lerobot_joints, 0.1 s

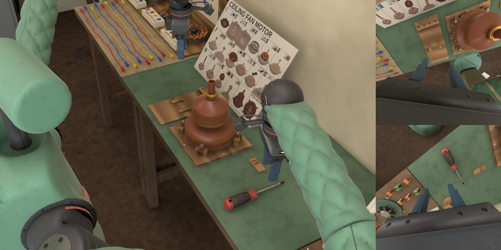R joints 116 54 -96 127 -68 94 -86, 574 -194 199, 0 0 -100, 36 93 0, 46. L joints 131 64 -109 121 114 -97 23, 599 325 246, 0 0 -100, -53 -85 0, 50. Torso joints 445. Camera 59 -757 963, 35 68 -65, 89 -46 -1
{"right_j1.pos": 116.4, "right_j2.pos": 54.1, "right_j3.pos": -95.5, "right_j4.pos": 126.6, "right_j5.pos": -68.3, "right_j6.pos": 93.6, "right_j7.pos": -86.4, "right_grip.pos": 42, "left_j1.pos": 131.0, "left_j2.pos": 63.8, "left_j3.pos": -108.9, "left_j4.pos": 120.7, "left_j5.pos": 114.2, "left_j6.pos": -96.6, "left_j7.pos": 23.4, "left_grip.pos": 46, "t1.pos": 445.2}

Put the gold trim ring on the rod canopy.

{"right_j1.pos": 116.4, "right_j2.pos": 54.0, "right_j3.pos": -95.5, "right_j4.pos": 126.6, "right_j5.pos": -68.3, "right_j6.pos": 93.6, "right_j7.pos": -86.4, "right_grip.pos": 42, "left_j1.pos": 131.2, "left_j2.pos": 68.9, "left_j3.pos": -110.1, "left_j4.pos": 120.4, "left_j5.pos": 111.6, "left_j6.pos": -99.2, "left_j7.pos": 23.5, "left_grip.pos": 46, "t1.pos": 445.3}
